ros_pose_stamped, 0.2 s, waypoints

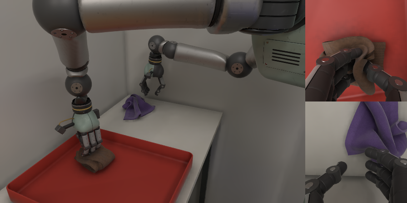R 673 -45 892, 12 2 -99, 81 57 11, 30, tips 0 -25 145, 23 23 147, 0 23 146, -23 23 147. L 505 394 857, -4 0 -100, 100 5 -4, 5, tips 0 17 145, 23 1 145, 0 -5 148, -23 2 145. Base. Camera -138 696 1357, 67 -61 -43, -68 -74 0
right_pose: {position: {x: 0.6734, y: -0.0452, z: 0.8925}, orientation: {x: 0.460, y: 0.886, z: 0.036, w: 0.050}}
right_gripper: {position: 0.0304}
right_thumb: {thumb_x: 0.0000, thumb_y: -0.0248, thumb_z: 0.1454}
right_index: {index_x: 0.0230, index_y: 0.0232, index_z: 0.1467}
right_middle: {middle_x: 0.0000, middle_y: 0.0233, middle_z: 0.1464}
right_ring: {ring_x: -0.0230, ring_y: 0.0227, ring_z: 0.1465}
left_pose: {position: {x: 0.5053, y: 0.3939, z: 0.8573}, orientation: {x: -0.691, y: -0.723, z: 0.016, w: 0.014}}
left_gripper: {position: 0.0046}
left_thumb: {thumb_x: 0.0000, thumb_y: 0.0172, thumb_z: 0.1448}
left_index: {index_x: 0.0230, index_y: 0.0008, index_z: 0.1450}
left_middle: {middle_x: 0.0000, middle_y: -0.0051, middle_z: 0.1482}
left_ring: {ring_x: -0.0230, ring_y: 0.0020, ring_z: 0.1450}
base: {forward: 0.0000, left: 0.0000, turn_left: 0.000}

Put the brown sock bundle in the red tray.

right_pose: {position: {x: 0.6735, y: -0.0451, z: 0.8926}, orientation: {x: 0.460, y: 0.886, z: 0.036, w: 0.050}}
right_gripper: {position: 0.0301}
right_thumb: {thumb_x: 0.0000, thumb_y: -0.0247, thumb_z: 0.1454}
right_index: {index_x: 0.0230, index_y: 0.0231, index_z: 0.1470}
right_middle: {middle_x: 0.0000, middle_y: 0.0234, middle_z: 0.1464}
right_ring: {ring_x: -0.0230, ring_y: 0.0224, ring_z: 0.1466}
left_pose: {position: {x: 0.5053, y: 0.3939, z: 0.8574}, orientation: {x: -0.691, y: -0.723, z: 0.016, w: 0.014}}
left_gripper: {position: 0.0000}
left_thumb: {thumb_x: 0.0000, thumb_y: 0.0157, thumb_z: 0.1428}
left_index: {index_x: 0.0230, index_y: -0.0087, index_z: 0.1460}
left_middle: {middle_x: 0.0000, middle_y: -0.0091, middle_z: 0.1462}
left_ring: {ring_x: -0.0230, ring_y: -0.0090, ring_z: 0.1460}
base: {forward: 0.0000, left: -0.0001, turn_left: 0.000}
